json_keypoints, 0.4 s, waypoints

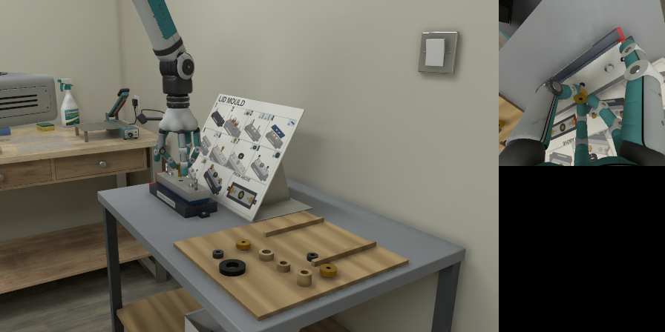R 565 -50 109, -1 -1 -100, 89 -45 -1, 18, tips 0 -17 146, 89 -29 145, 10 13 147, -10 14 147, -91 -30 145. Base. Camera -347 -787 413, 84 48 -26, 50 -87 1
{"arm": {"points": [566.2, -49.0, 229.3, 548.1, -41.1, 109.4, 582.2, -58.3, 109.2], "thumb": [0.0, -17.5, 145.8], "index": [88.6, -28.6, 145.0], "middle": [9.6, 12.6, 146.8], "ring": [-10.5, 14.4, 147.0], "little": [-91.0, -29.8, 144.6]}, "base": [0.0, 0.0, 0.000]}

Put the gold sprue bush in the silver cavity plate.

{"arm": {"points": [565.8, -49.3, 225.7, 555.0, -44.1, 105.7, 575.7, -54.5, 105.7], "thumb": [0.0, -6.3, 139.6], "index": [89.3, -28.7, 145.1], "middle": [1.9, 3.3, 140.5], "ring": [-2.7, 4.3, 140.8], "little": [-90.7, -29.8, 144.8]}}
